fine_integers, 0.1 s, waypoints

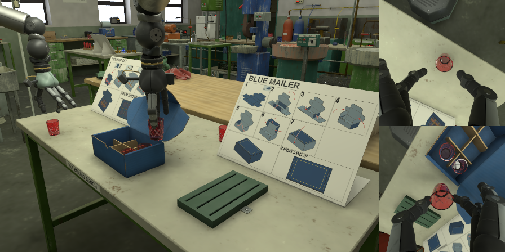R 472 -167 954, 3 2 -100, 71 70 3, 38, tips 0 -29 145, 23 78 145, 0 27 146, -23 77 145. L 374 391 889, 1 -10 -100, -41 91 -9, 60, tips 0 40 145, 23 -103 129, 0 -38 146, -23 -103 129. Base. Camera -22 -822 1220, 65 68 -33, 72 -69 -1
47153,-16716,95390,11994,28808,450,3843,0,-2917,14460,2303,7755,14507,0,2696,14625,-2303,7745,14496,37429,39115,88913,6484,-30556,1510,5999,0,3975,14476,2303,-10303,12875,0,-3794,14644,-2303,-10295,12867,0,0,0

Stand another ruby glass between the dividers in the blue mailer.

45380,-10504,94522,12792,28502,581,2448,0,-1871,14186,2303,7716,14524,0,1341,14278,-2303,7740,14491,37434,39024,88950,6394,-30581,1446,6029,0,3961,14483,2303,-10321,12911,0,-3842,14658,-2303,-10235,12901,29,4,0
